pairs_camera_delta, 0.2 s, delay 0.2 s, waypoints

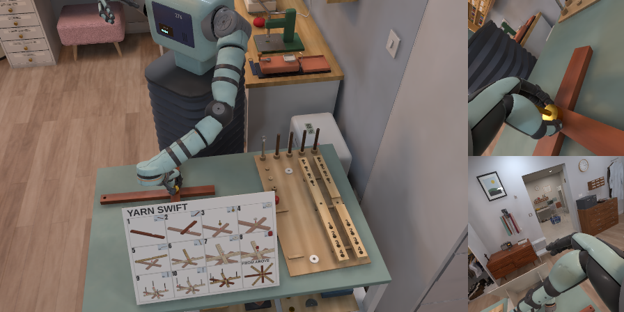R -318 -417 1233, 75 66 -7, -56 57 -61, 81, tips 13 -10 103, 18 89 104, 3 90 105. L -208 115 1499, 0 70 72, -41 66 -63, 22, tips 14 -21 104, 20 -56 105, 5 -56 105. Base. Camera 1185, -1 -70 -72

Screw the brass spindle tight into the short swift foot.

R: position x=+0 y=+0 z=+0 rotation rx=-0.1 ry=+0.1 rz=+0.1 | L: position x=+0 y=+1 z=+1 rotation rx=-0.1 ry=+12.9 rz=+12.9 grip=-14 thumb thumb_x=-3 thumb_y=-14 thumb_z=-4 index index_x=-1 index_y=+7 index_z=-2 middle middle_x=+0 middle_y=+6 middle_z=-2 | base forward=+0 left=+0 turn_left=+0.0
